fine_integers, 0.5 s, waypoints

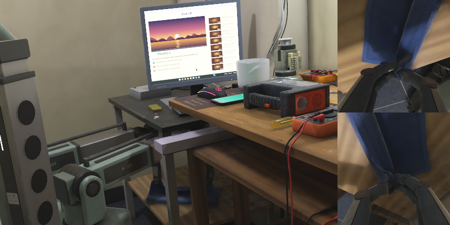R 600 -441 303, -6 -3 -100, 98 -21 -5, 0, tips 0 -8 143, 12 7 145, -12 9 145. L 582 -205 304, 0 0 -100, -94 -34 0, 0, tips 0 16 143, 12 0 143, -12 0 146. Camera -969 -948 1033, 90 38 -23, 36 -93 -10
59981,-44054,30265,-24300,-19752,1012,0,0,-834,14329,1152,736,14491,-1151,867,14527,58225,-20499,30380,-25693,18025,-26,0,0,1563,14342,1152,46,14331,-1151,42,14612

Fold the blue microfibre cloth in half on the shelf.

64232,-43624,27234,-25639,-18026,674,0,0,669,13495,1151,-372,13966,-1151,-419,13981,61870,-19864,27336,-27110,15849,-54,0,0,-29,13633,1152,902,13912,-1151,1631,13750
